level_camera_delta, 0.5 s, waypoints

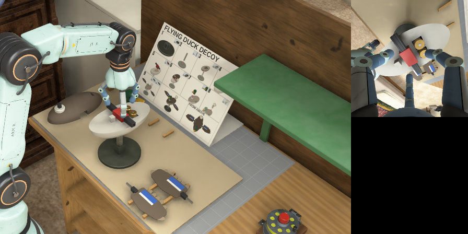R -115 1046 1227, 0 100 -2, 95 -1 -30, 74, tips 0 -45 147, 39 22 146, -38 22 146. Base. Camera 1268, 4 66 75, 100 -6 0

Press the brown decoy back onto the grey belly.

R387491608500471501569t500451493i542524493m457525493 B500500500
